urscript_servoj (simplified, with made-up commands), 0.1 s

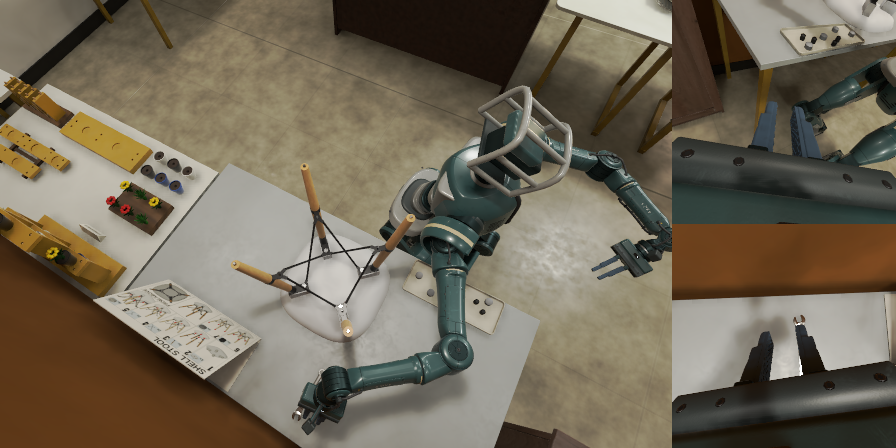R joints 109 56 66 76 102 76 -62, -4 -828 903, -5 -52 -85, -95 -23 20, 28. L joints 76 28 -70 69 -46 87 -79, 478 31 829, -45 -75 -48, -86 51 3, 18. Torso joints 186. Base. Camera 51 -688 2003, -28 29 -91, 80 59 -6
right: servoj([1.8986, 0.9744, 1.1445, 1.3211, 1.7783, 1.3310, -1.0760])
right: rq_move(190)
left: servoj([1.3202, 0.4814, -1.2276, 1.2039, -0.8026, 1.5252, -1.3730])
left: rq_move(213)
set_torso([0.186])
set_base([0.000, 0.000, 0.0000])

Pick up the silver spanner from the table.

right: servoj([1.8982, 1.0581, 1.2654, 1.2521, 1.7576, 1.2792, -0.9979])
